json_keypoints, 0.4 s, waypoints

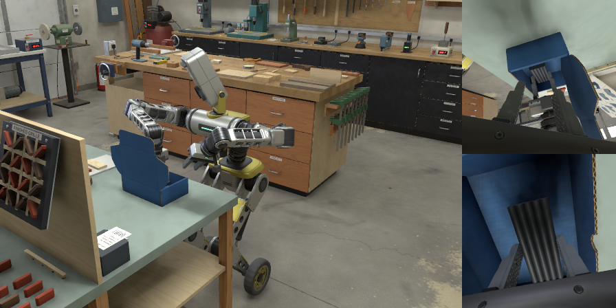R 459 3 862, 0 0 -100, -100 0 0, 49. L 470 212 978, 0 -70 -71, 86 -36 35, 40. Base. Camera 1608 1257 1650, -74 -56 -37, -60 80 1
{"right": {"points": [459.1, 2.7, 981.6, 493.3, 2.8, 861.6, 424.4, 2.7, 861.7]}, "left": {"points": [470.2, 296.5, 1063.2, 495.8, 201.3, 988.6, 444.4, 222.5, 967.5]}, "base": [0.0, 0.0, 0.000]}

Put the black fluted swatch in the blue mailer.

{"right": {"points": [459.1, 2.5, 941.6, 489.4, 2.6, 821.6, 428.3, 2.9, 821.7]}, "left": {"points": [470.8, 296.2, 1062.8, 495.8, 200.8, 988.3, 444.5, 222.5, 967.1]}, "base": [-0.1, 0.0, 0.000]}
